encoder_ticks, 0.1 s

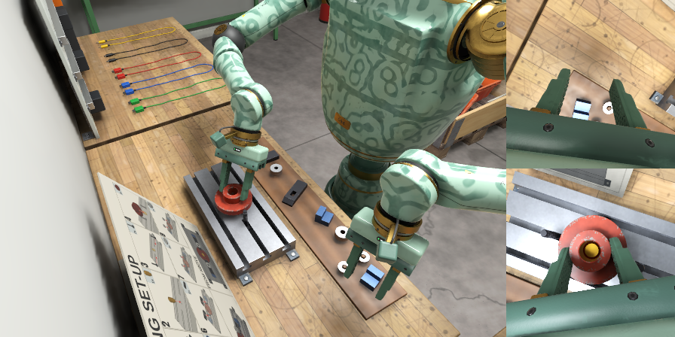R joints 68 16 -86 96 68 -84 -104, 484 27 89, 40 24 -88, 52 -85 0, 47. L joints 49 77 -61 126 84 -92 -82, 394 368 126, 29 10 -95, 33 -94 0, 51. Torso joints 423. Base. Camera 694 545 688, -33 -65 -69, -88 48 -3
2817,2235,1068,3143,2816,1092,864,47,2604,2923,1350,3486,3000,1006,1110,51,423,0,0,2048

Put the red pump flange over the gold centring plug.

2813,2235,1066,3144,2807,1097,864,37,2604,2924,1350,3487,2999,1006,1111,51,423,0,0,2048
